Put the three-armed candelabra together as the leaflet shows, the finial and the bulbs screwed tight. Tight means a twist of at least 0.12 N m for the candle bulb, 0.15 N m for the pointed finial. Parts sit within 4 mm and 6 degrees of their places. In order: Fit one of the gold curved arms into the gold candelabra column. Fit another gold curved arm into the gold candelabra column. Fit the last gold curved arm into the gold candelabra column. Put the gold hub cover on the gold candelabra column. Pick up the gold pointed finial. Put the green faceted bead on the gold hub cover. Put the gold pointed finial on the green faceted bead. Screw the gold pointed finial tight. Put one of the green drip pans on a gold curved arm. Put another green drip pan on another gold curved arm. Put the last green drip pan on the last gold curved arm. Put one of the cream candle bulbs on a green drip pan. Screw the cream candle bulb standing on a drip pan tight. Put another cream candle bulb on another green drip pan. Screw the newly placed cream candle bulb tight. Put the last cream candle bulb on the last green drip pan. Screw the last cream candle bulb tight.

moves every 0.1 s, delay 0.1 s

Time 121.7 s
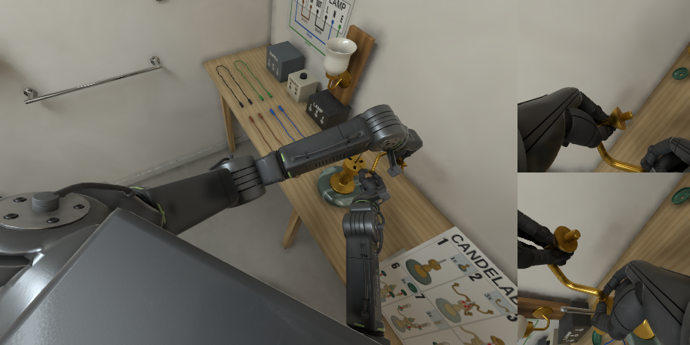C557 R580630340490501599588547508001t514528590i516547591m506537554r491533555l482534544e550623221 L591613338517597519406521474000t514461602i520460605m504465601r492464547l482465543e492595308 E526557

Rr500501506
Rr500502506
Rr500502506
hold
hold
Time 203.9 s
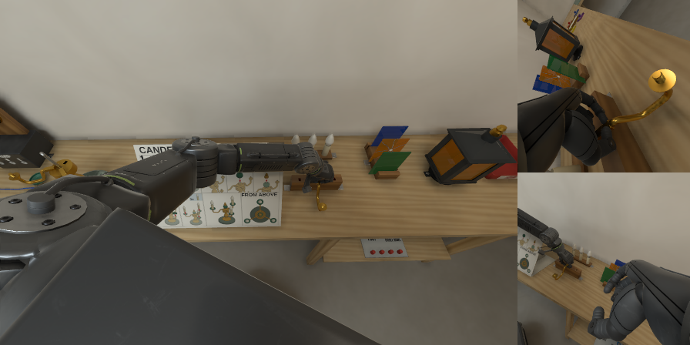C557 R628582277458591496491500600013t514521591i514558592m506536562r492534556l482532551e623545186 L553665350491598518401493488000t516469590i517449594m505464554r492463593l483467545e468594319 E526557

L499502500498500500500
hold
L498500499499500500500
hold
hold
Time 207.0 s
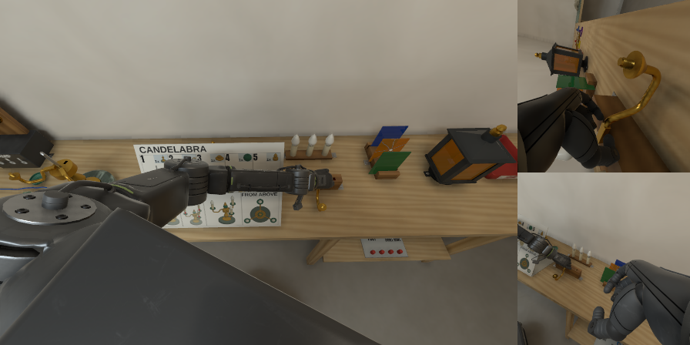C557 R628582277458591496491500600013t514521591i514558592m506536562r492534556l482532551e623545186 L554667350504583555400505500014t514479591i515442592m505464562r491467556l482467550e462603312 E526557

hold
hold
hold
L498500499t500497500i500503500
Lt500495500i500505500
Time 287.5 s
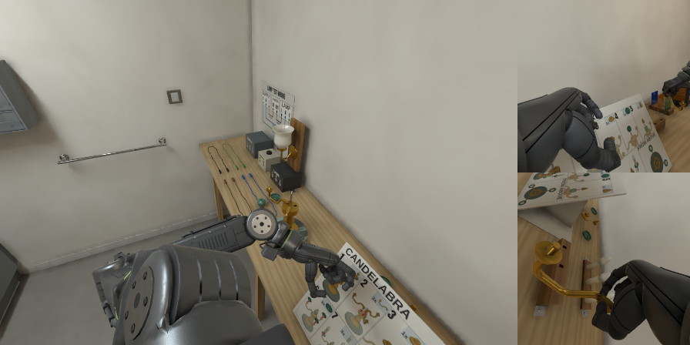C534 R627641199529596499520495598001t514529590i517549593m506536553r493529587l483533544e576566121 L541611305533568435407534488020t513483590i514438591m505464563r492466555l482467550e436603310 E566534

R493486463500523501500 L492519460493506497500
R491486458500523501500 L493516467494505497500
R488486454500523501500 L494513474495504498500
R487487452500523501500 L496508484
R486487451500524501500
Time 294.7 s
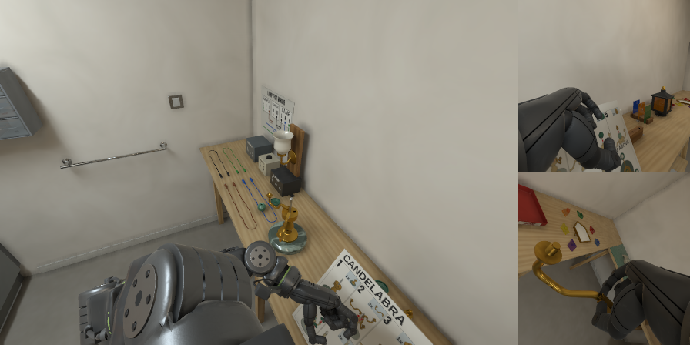C534 R602603065484596476569493428001t514529590i517549593m506536553r493530588l483533544e529527110 L538619290531560427408537492020t513483590i514438591m505464563r492466555l482467550e434607299 E566534

hold
B500501501
B500505503
B500513506
B501521510
B501528514
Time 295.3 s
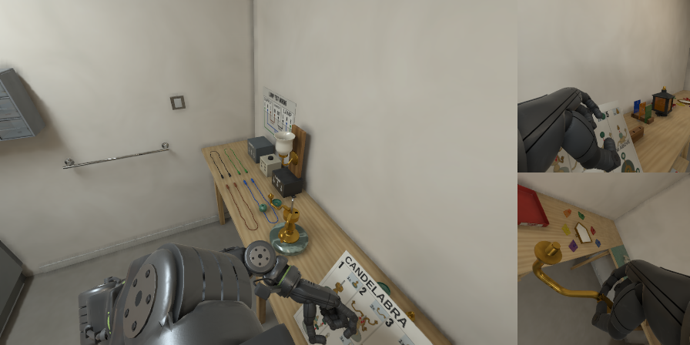C534 R602603065484596476569494428001t514529590i517549593m506536553r493530588l483533544e528526112 L538618291531561427408537492020t513483590i514438591m505464563r492466555l482467550e433607301 E566534

R498496505 B501535518
L499500503 B501542521
B501549524
B500554527
B500558529
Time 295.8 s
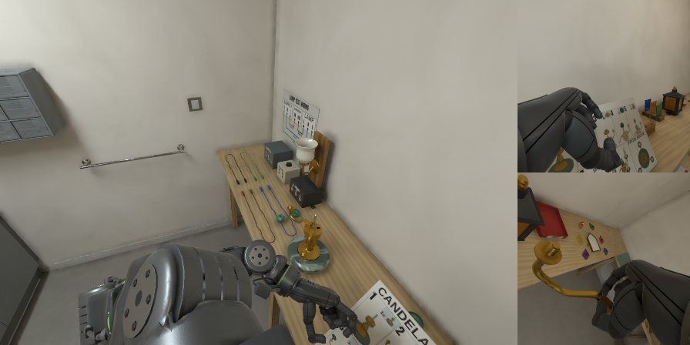C534 R601603065484596476569493428001t514529590i517549593m506536553r493530588l483533544e528526111 L538618291531560427408537492020t513483590i514438591m505464563r492466555l482467550e433607300 E566534

B501562531
B501566533
B500569534
B500570535
R498498501500500499500 B500571536
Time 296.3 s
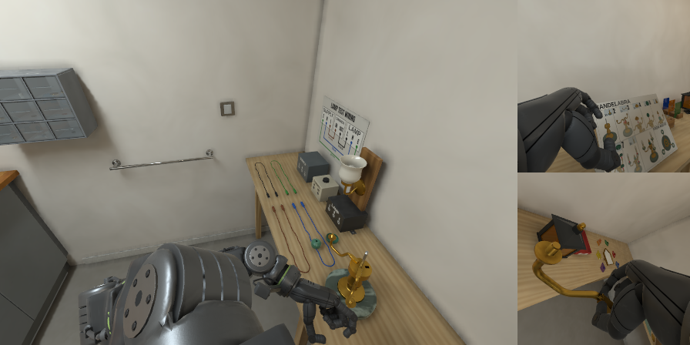C534 R602603065484596476569493428001t514529590i517549593m506536553r493530588l483533544e528526111 L538618291531560427408537492020t513483590i514438591m505464563r492466555l482467550e433607299 E566534

B500571536
B501570535
B501568534
B500566533
B500563531
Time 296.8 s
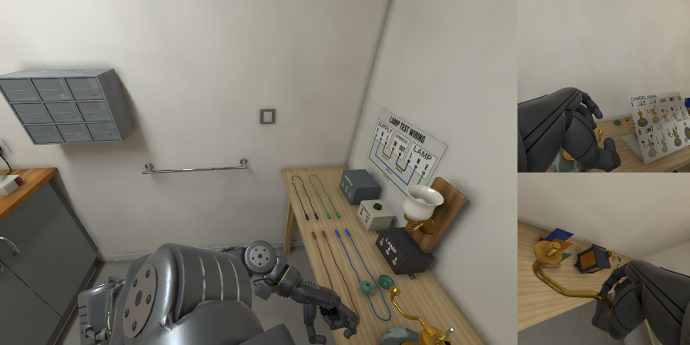C534 R602602064484596476569493428001t514529590i517549593m506536553r493530588l483533544e528526110 L538618290531560427408537492020t513483590i514438591m505464563r492466555l482467550e434607299 E566534

B501558529
B501553526
B501548524
B501542521
B501535518
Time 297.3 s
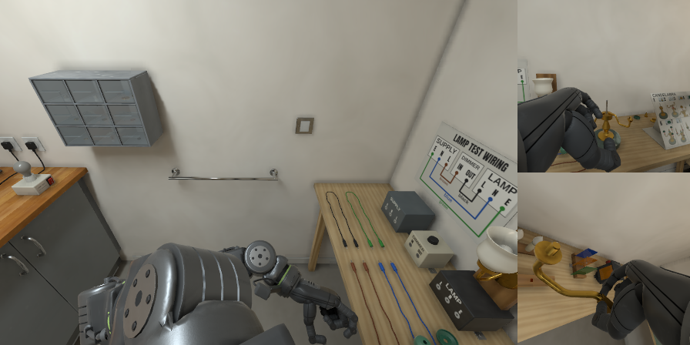C534 R602602064484596475569493428001t514529590i517549593m506536553r493530588l483533544e529526109 L538618290531560426408537492020t513483590i514438591m505464563r492466555l482467550e434607298 E566534

B500528514
B500520510
B500513506
hold
B503504502
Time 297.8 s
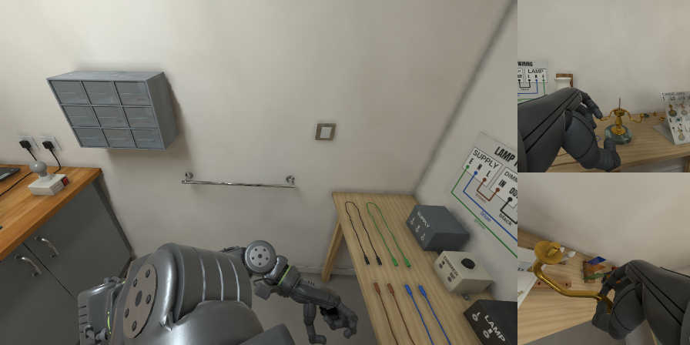C534 R602602064484596475569493428001t514529590i517549593m506536553r493530588l483533544e529526109 L539618290531560426408537492020t513483590i514438591m505464563r492466555l482467550e435607298 E566534

B508507505
B513514509
B518520513
B524526517
B529532520
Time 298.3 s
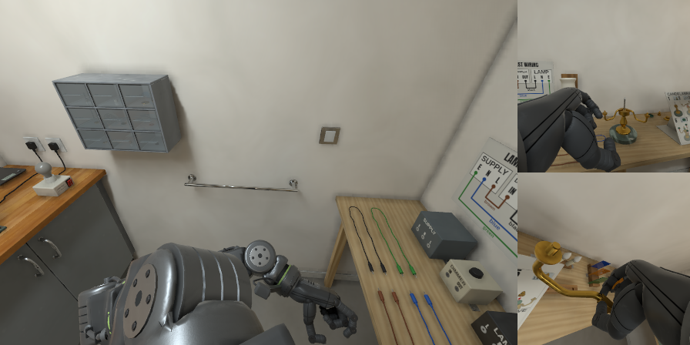C534 R602603066484596476569493428001t514529590i517549594m506536553r493530588l483533544e528526113 L538618291531561427408537492020t513483590i514438591m505464563r492466555l482467550e434607301 E566534

B533537523
B536541526
B539544528
B542548530
B545551532
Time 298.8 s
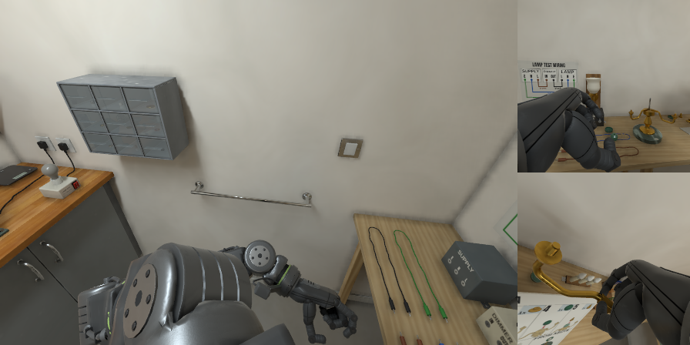C534 R602603065484596476569493428001t514529590i517549594m506536553r493530588l483533544e530526114 L538618291531560427408537492020t513483590i514438591m505464563r492466555l482467550e434607302 E566534

B546553533
B547554534
B548555534
B548554534
B547553534
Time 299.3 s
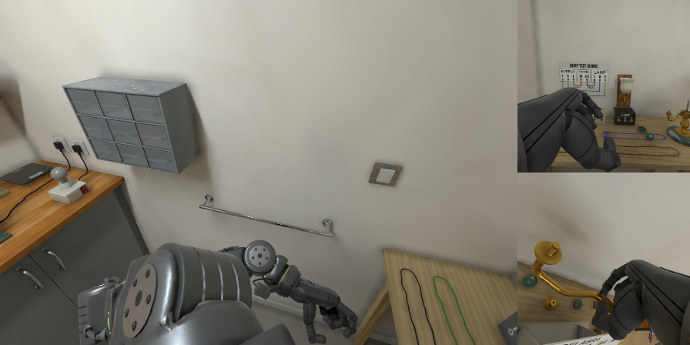C534 R602602065484596476569493428001t514529590i517549594m506536553r493530588l483533544e528526110 L538618291531560427408537492020t513483590i514438591m505464563r492466555l482467550e434607299 E566534

B545552533
B544550531
B541547529
B538543527
B534539525
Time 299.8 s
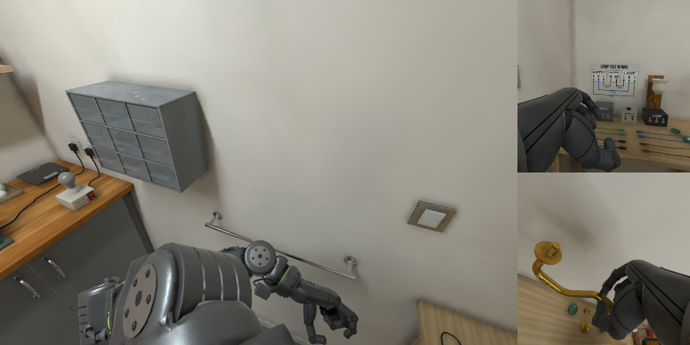C534 R602602064484596475569493428001t514529590i517549594m506536553r493530588l483533544e528526110 L538618290531560426408537492020t513483590i514438591m505464563r492466555l482467550e434607298 E566534

B531534522
B526529518
B521524515
B516518511
B511512508
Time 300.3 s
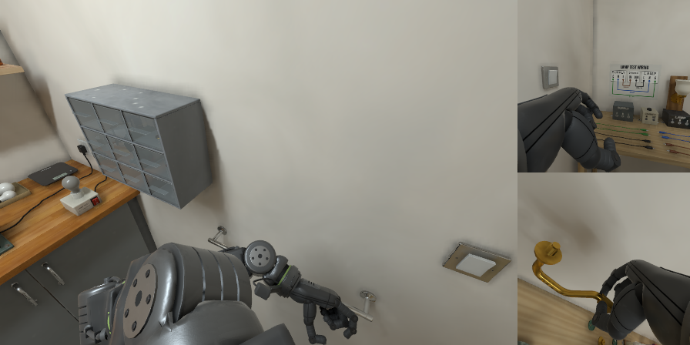C534 R602602064484596475569493428001t514529590i517549594m506536553r493530588l483533544e528526109 L538618290531560426408537492020t513483590i514438591m505464563r492466555l482467550e433607298 E566534

B505505504
hold
hold
hold
hold
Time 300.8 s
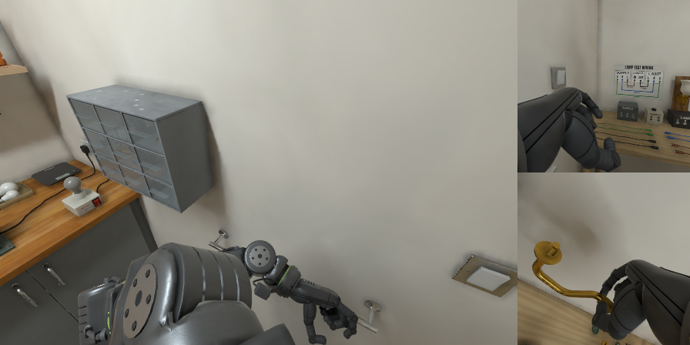C534 R602603064484596476569493428001t514529590i517549594m506536553r493530588l483533544e528526110 L538618290531560427408537492020t513483590i514438591m505464563r492466555l482467550e434607299 E566534

hold
hold
hold
hold
hold
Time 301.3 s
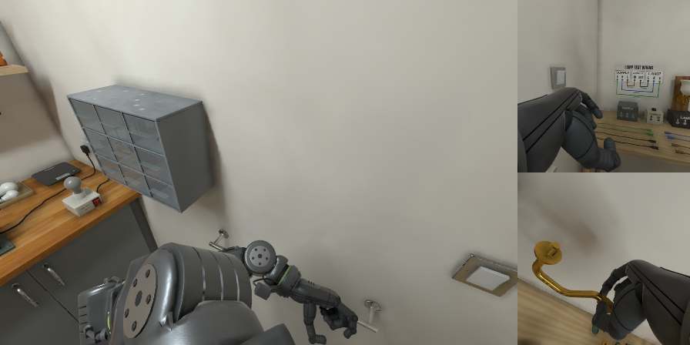C534 R602602064484596476569493428001t514529590i517549594m506536553r493530588l483533544e528526110 L538618290531560427408537492020t513483590i514438591m505464563r492466555l482467550e434607299 E566534

E493500
E478500
E456500
E430500
E405500
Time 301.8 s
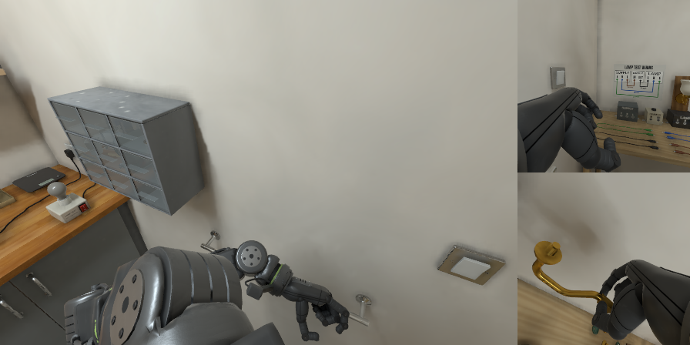C534 R609603069485596475572493431001t514529590i517549594m506536553r493530588l483533544e534526112 L535618292534560428408537487020t513483590i514438591m505464563r492466555l482467550e431607296 E563534

E382500
E362500
E345500
E332500
E323500
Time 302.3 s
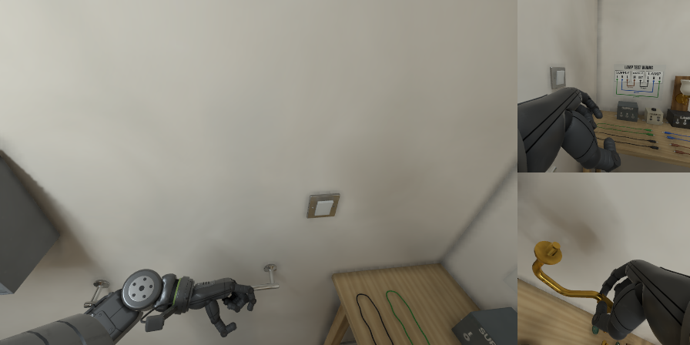C534 R678603151501596471598493481001t514529590i517549594m506536553r493530588l483533544e591526146 L496618299568560458429537440020t513483590i514438591m505464563r492466555l482467550e405607246 E531534

E319500
E320500
E325500
E334500
E347500
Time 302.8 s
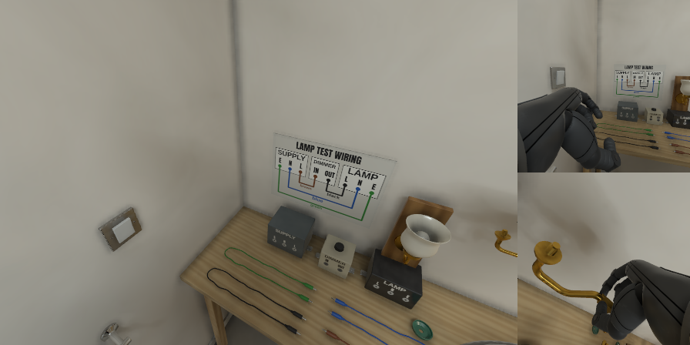C534 R657603340526596486566493575001t514529590i517549594m506536553r493530588l483533544e618526263 L437618257570560537516537409020t513483590i514438591m505464563r492466555l482467550e438607152 E471534

E365500
E386500
E410500
E436500
E463500
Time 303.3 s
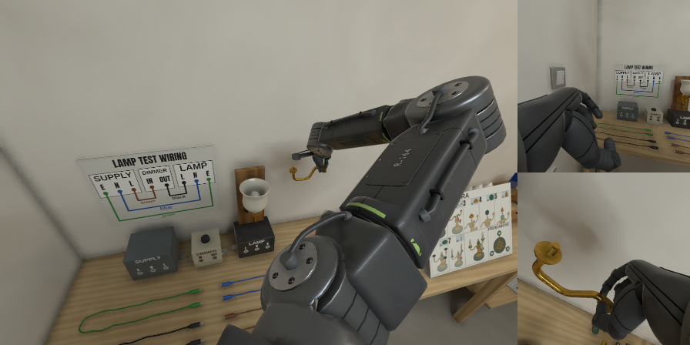C534 R546603413528596506501493600001t514529590i517549594m506536553r493530588l483533544e567526329 L434618207529560574572537441020t513483590i514438591m505464563r492466555l482467550e503607128 E430534

hold
hold
hold
hold
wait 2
B501500499
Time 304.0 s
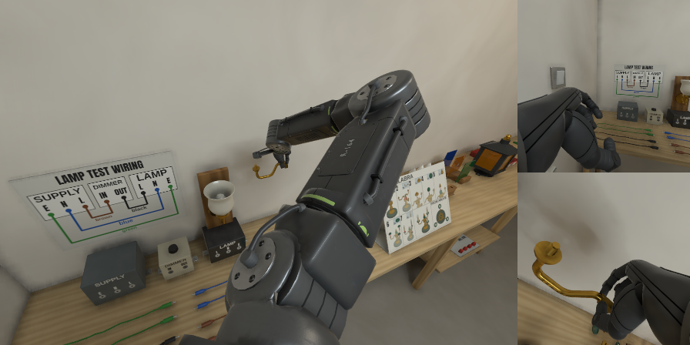C534 R522603417527596510488493599001t514529590i517549594m506536553r493530588l483533544e553526336 L437618198519560577579537451020t513483590i514438591m505464563r492466555l482467550e516607129 E423534

B506496491
B513491481
B516490477
B511493485
hold
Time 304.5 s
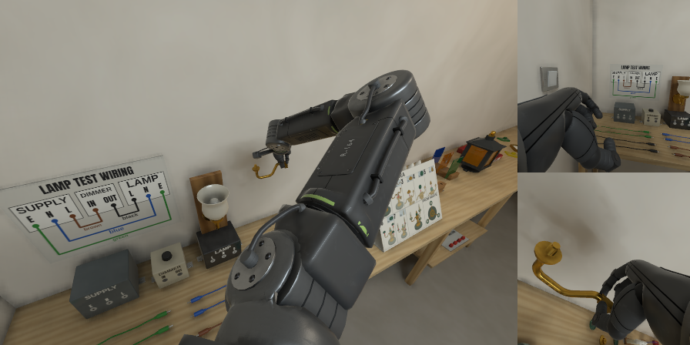C534 R522603417527596510488493599001t514529590i517549594m506536553r493530588l483533544e553526336 L437618198519560577579537451020t513483590i514438591m505464563r492466555l482467550e517607128 E423534

hold
hold
hold
hold
hold
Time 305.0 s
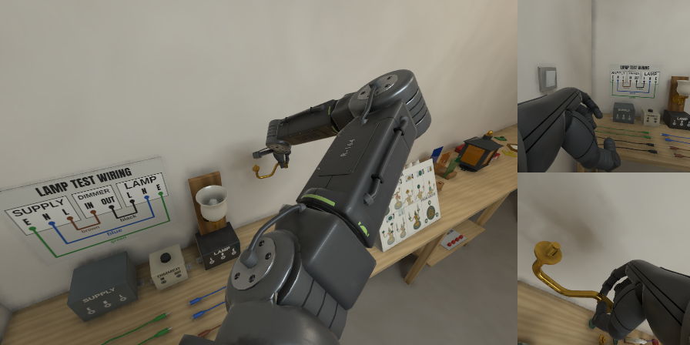C534 R522602417527596510488493599001t514529590i517549594m506536553r493530588l483533544e553526337 L437618198519560578579538451020t513483590i514438591m505464563r492466555l482467550e515607129 E423534

hold
hold
hold
hold
hold
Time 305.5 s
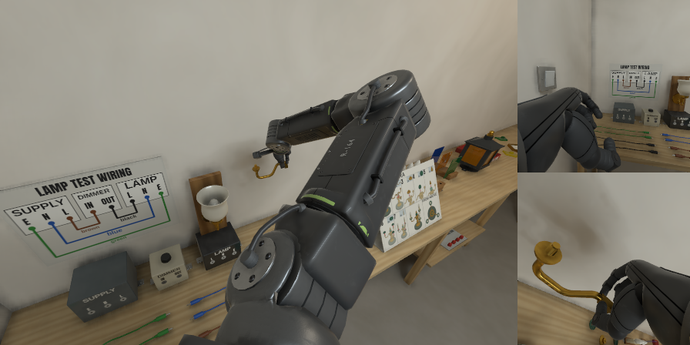C534 R522603417527596510488493599001t514529590i517549594m506536553r493530588l483533544e554526336 L437618198519560577579537451020t513483590i514438591m505464563r492466555l482467550e516607128 E423534

hold
hold
R502500499500503500500
R507501499500506500500
R513502499500510500500
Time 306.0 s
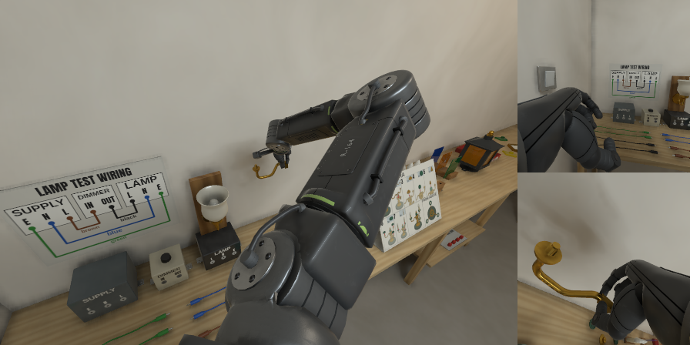C534 R522603417527596510489493599001t514529590i517549594m506536553r493530588l483533544e553526336 L437618198519560577579537451020t513483590i514438591m505464563r492466555l482467550e516607128 E423534

R517504500500513500500
R522506500500517499500
R526507501501520499500
R528508501501522499500
R528509501501523499500
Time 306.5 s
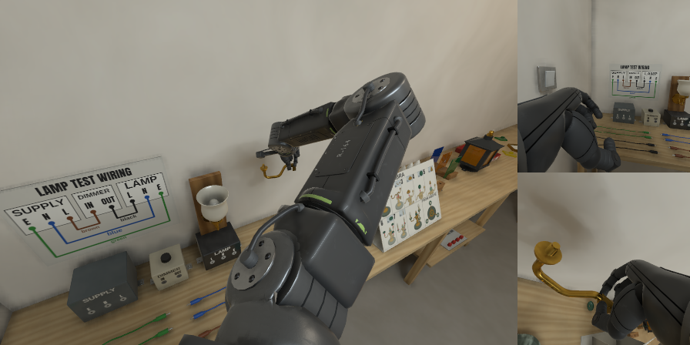C534 R531605417529596504511493599001t514529590i517549594m506536553r493530588l483533544e552527337 L437618198519560577579537451020t513483590i514438591m505464563r492466555l482467550e516607129 E423534

R526511500500524499500
R525512500500524499500
R523513499501524499500
R522515499501523500500
R519517499501523500500
